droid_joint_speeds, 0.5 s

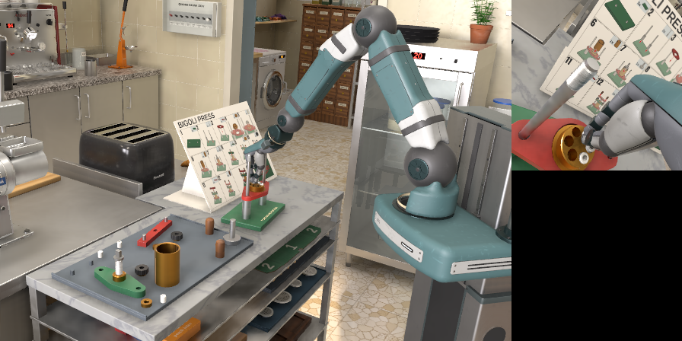R joints 61 28 117 -2 0, 338 -462 119, 1 0 -100, 49 -87 1, 0, tips 15 40 124, 18 50 125, 7 45 63. Torso joints 708. Base. Camera 754 992 670, -26 -91 -33, -96 26 6

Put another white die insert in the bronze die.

[0.00, -0.27, -0.05, 0.32, 0.00, 1.00, 0.000, 0.000, 0.000, -0.001, 0.002, 0.002, 0.000, 0.000, 0.002, 0.002, 0.000, 0.000, 0.000]
